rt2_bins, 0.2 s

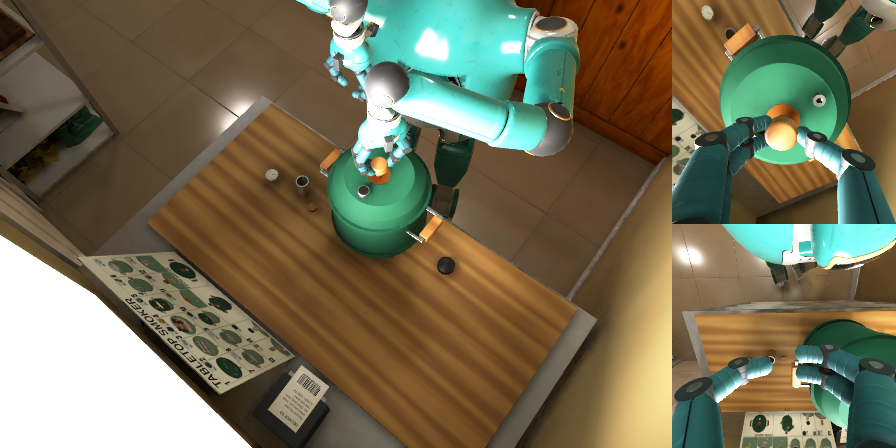R 256 -146 1173, 1 0 -100, 31 95 0, 22, tips 0 -20 130, 12 18 130, -12 19 131. L 420 -27 1177, 3 -2 -100, -55 84 -3, 24, tips 0 20 144, 12 -21 146, -12 -21 146. Base. Camera 959 131 2087, -38 -20 -90, -34 94 -6

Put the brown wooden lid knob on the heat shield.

0 128 128 128 128 128 128 211 128 128 128 128 128 128 128 128 128 128 128 128 128 128 127 236 128 128 128 128 128 128 128 128 128 128 128 128
